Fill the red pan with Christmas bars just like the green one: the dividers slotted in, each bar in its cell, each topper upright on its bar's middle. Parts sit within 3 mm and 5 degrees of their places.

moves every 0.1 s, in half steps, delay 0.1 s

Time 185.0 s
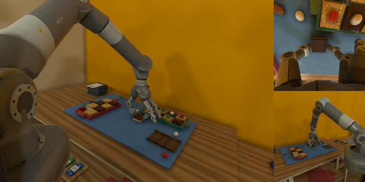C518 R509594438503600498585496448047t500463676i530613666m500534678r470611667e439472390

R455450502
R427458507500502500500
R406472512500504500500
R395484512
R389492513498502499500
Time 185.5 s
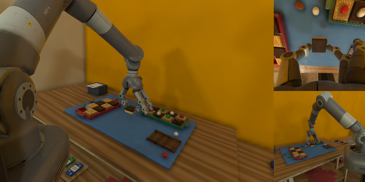C518 R491584440503600498585497447047t500463676i530611668m500534678r470611668e423464383

R389496513498504499500
R388500511499504502500
R388502511499504502500
R390500512
R390500512499502502500
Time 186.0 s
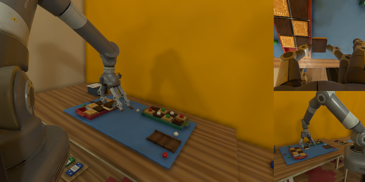C518 R460583444503600498583496444047t500463676i530611668m500534678r470611668e406462377

R392502513499504502500
R402506511
R415508508500502500500
R439512507
R463518504
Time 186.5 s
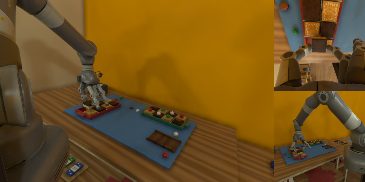C518 R433585447503600497581496442047t500463676i530611668m500534678r470611668e394464372

R482516504
R495508502
hold
hold
hold
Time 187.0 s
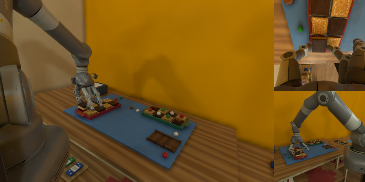C518 R429587447503600497581496442047t500463676i530611668m500534678r470611668e393465373

hold
R500500500
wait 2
R499508502500502500500
R498514503
R499514502499502502500
R500508500
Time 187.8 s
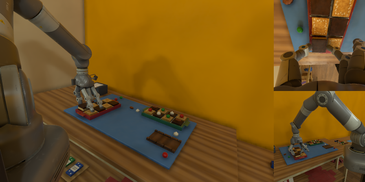C518 R429590448503600497580496441047t500463676i530611668m500534678r470611668e392467374

R502506501
R500506500
hold
R501502498
R500502500
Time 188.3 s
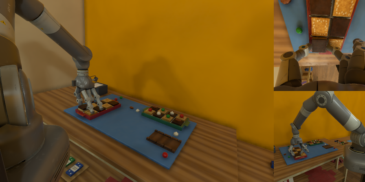C518 R429591448502600497580496441047t500463676i530611668m500534678r470611668e393467375

R500502500
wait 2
R500502500t500501500m500498500
Rt500501500m500500501
Rt500498500m500502500
Rt500497500m500503500
Rt500497500m500504500
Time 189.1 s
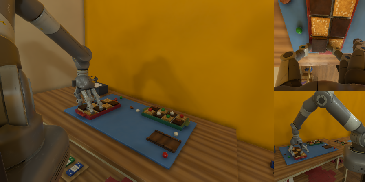C518 R429592448502600497580496441050t500462676i530611668m500534678r470611668e392468375

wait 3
Rm500504501
hold
hold
R500492500
R500484500m500504500
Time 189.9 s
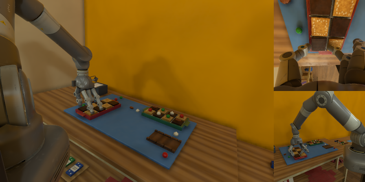C518 R429591448502600497580496441054t500460676i530611668m500538678r470611668e392467375

R500478500i500505496m500501500r500505496
R500476500i500509493m500499500r500509493
R500484500i500510492r500511492
Ri500508493r500509493
Ri500506496
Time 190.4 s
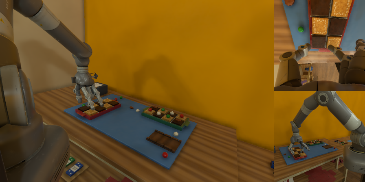C518 R429587448502600497580496441055t500460676i530620661m500539678r470621661e393465373

Rr500503498
Rt500499500
Rt500492503m500507502
Rt500475505m500524504
Rt500458503i500501500m500535502r500501499
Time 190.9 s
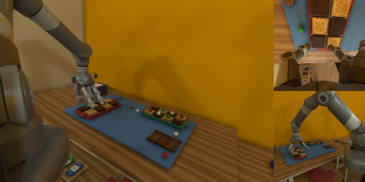C518 R429587448502600497580496441072t500452679i530624657m500547681r470623658e393465373

Rt500457498m500543497
Rt500468495
Rt500484495r500502498
Rt500492497
Ri500502498
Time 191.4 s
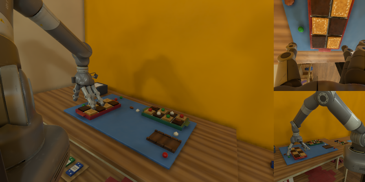C518 R429587448502600497580496441152t500410677i530623659m500589678r470623659e393465373

R502500501t500501499i500502498m500496500r500502498
R503496504t500511500m500488500
R505492507501498498500t500512500i500502498
R509492512t500511499m500489499
R514492517503498499500t500508499m500489499
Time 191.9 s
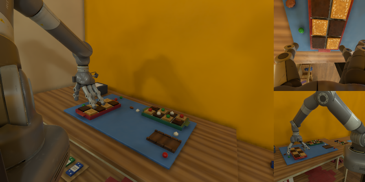C518 R430585449503600497581496441133t500420676i530622659m500576678r470622659e393465374

R517494523503496499500t500507500m500489500
R518496526501496498500t500506500m500488500
R520498530501496498500t500507500m500487500
R524496534502494497500t500507500m500488500
R528496536504492497500t500508499m500488500
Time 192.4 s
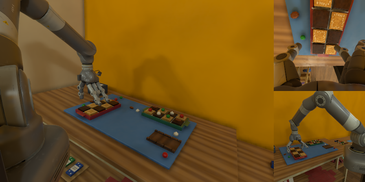C518 R436584457505600499583495445104t500430676i530622659m500558678r470622659e396468378

R529498539504492497500t500509499m500488498
R531498543504492497500t500509500m500488494
R530498544505492496500t500509500m500488488
R531500543505490496500t500510500m500487484
R531500543505490496500t500510500m500489488
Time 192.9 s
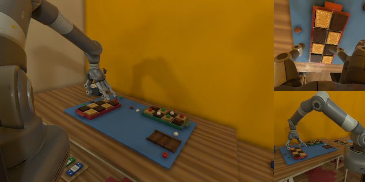C518 R444584469508600503588494452072t500442676i530622659m500537666r470622659e402474385

R533500544505490496500t500510499m500489494
R533498544505490496500t500512492m500492499
R531500543506490497500t500512488
R531500543506488497500t500512484m500497500
R531500543505488496500t500511488
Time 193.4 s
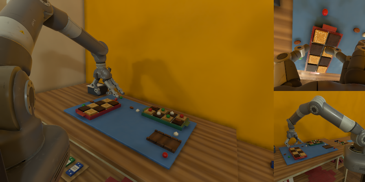C518 R453584481511599507592493461042t500461665i530622659m500526660r470622659e408480392

R533500544506490497500t500509493
R531500543506490497500t500507498
R531500543506490497500t500506500
R531500543506490497500t500494504i500502498m500497499r500502498
R533500544506490497500t500502501i500504497m500499500r500504497
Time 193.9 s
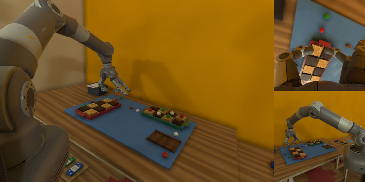C518 R462584494513598513595491470032t500470658i530622660m500525660r470622660e416487397

R533502544506490497500t500503500
R531506543506490497500i500502498m500501500r500502498
R531508543506490497500t500503499i500501499r500501499
R531508543505492498500
R530512540505492498500
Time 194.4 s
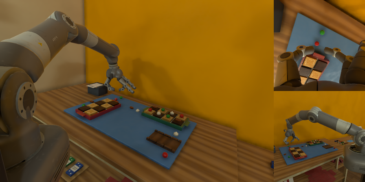C518 R471585506515597519597489479029t500473658i530625657m500525660r470625657e426496403

R528518536505492498500
R522522531505494498500
R518524526504494497500
R514524519504494497500
R509526512
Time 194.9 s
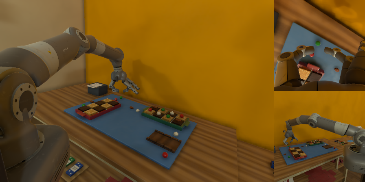C518 R477592514515596522598488485029t500473658i530625657m500525660r470625657e435507406

R505524507503498499500
R503520504
R502516501502498501500
R500512500
R500508500
